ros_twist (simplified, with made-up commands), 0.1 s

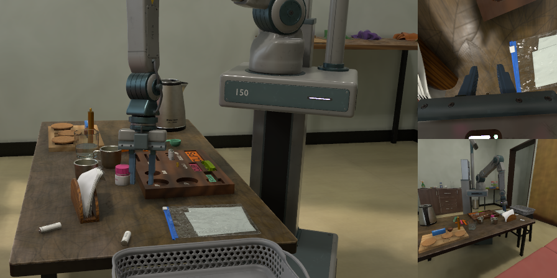R 382 -260 79, 18 5 -98, -26 97 0, 32. Base. Camera 1535 203 512, -94 -24 -26, -26 96 4

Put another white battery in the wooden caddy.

twist: {linear: {x: 0.263, y: 0.051, z: -0.025}, angular: {x: -0.19, y: 0.72, z: -0.07}}
gripper: {position: 0.032}
cmd_vel: {linear: {x: 0.000, y: 0.000}, angular: {z: 0.00}}
